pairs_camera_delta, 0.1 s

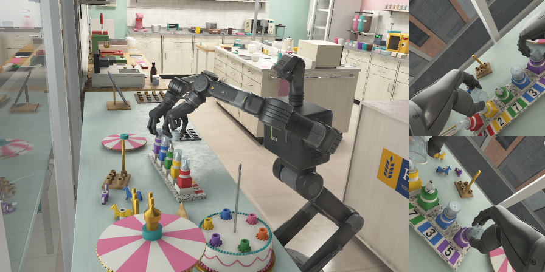R -200 -16 1718, -5 94 33, -80 16 -58, 25, tips 14 26 124, 25 65 124, 7 67 124, -10 43 56, -22 42 51. L -112 -8 1515, -5 94 34, 98 -2 20, 27, tips 16 -26 125, 24 -68 125, 6 -68 126, -10 -43 56, -22 -41 51. Base. Camera 724, 5 -94 -35

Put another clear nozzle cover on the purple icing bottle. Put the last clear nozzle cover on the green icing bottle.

R: position x=+0 y=-5 z=-1 rotation rx=+0.4 ry=+0.1 rz=-0.4 grip=-15 thumb thumb_x=+3 thumb_y=+28 thumb_z=-10 index index_x=-2 index_y=-13 index_z=-4 middle middle_x=-1 middle_y=-11 middle_z=-4 ring ring_x=+0 ring_y=+0 ring_z=+0 little little_x=+0 little_y=+0 little_z=+0 | L: position x=-1 y=+0 z=+0 grip=-15 thumb thumb_x=+1 thumb_y=-10 thumb_z=-2 index index_x=-1 index_y=+5 index_z=-1 middle middle_x=+0 middle_y=+5 middle_z=-2 ring ring_x=+0 ring_y=+0 ring_z=+0 little little_x=+1 little_y=+1 little_z=+1 | base forward=+0 left=+0 turn_left=+0.0
